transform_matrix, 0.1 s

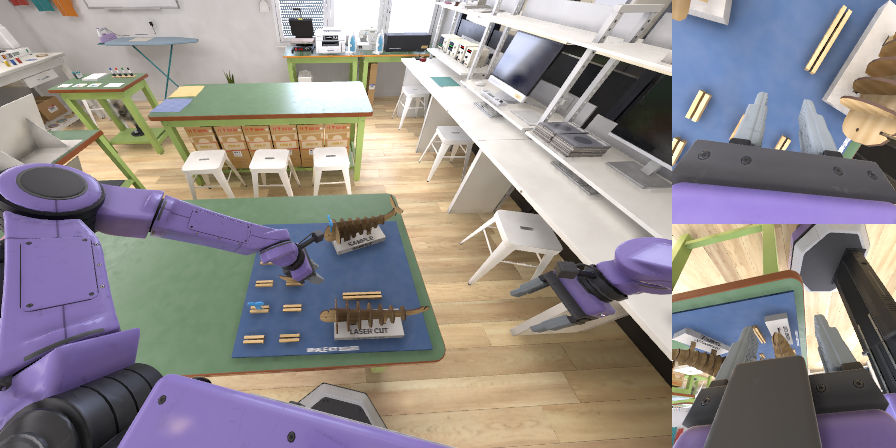R 404 -381 243, -10 41 -91, -97 -24 0, 70. L 447 144 145, 23 -34 -91, -82 -57 1, 39. Base. Camera 127 16 761, 65 13 -75, 20 -98 0
right matrix: 0.217 -0.971 -0.102 0.404 -0.881 -0.240 0.408 -0.381 -0.421 0.002 -0.907 0.243; gripper: 0.070
left matrix: 0.524 -0.820 0.231 0.447 -0.744 -0.573 -0.344 0.144 0.414 0.009 -0.910 0.145; gripper: 0.039
base: 0.000 0.000 0.000

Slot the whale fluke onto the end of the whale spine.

right matrix: 0.217 -0.971 -0.102 0.404 -0.881 -0.240 0.407 -0.381 -0.420 0.002 -0.908 0.243
left matrix: 0.347 -0.924 0.159 0.460 -0.837 -0.382 -0.393 0.189 0.424 0.003 -0.906 0.118
